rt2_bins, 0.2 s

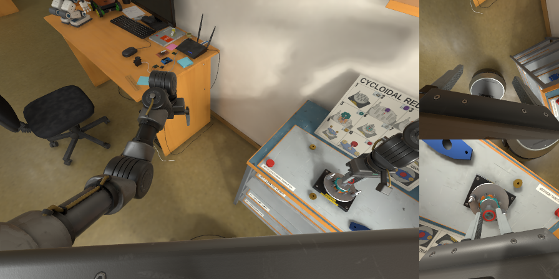R 352 -522 120, 0 0 -100, 10 100 0, 31. L 621 121 148, 0 0 -100, 0 -100 0, 110. Base. Camera 121 -4 768, 55 -3 -83, -5 -100 0

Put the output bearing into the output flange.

0 128 128 127 128 128 128 255 128 128 128 128 128 128 0 128 128 128
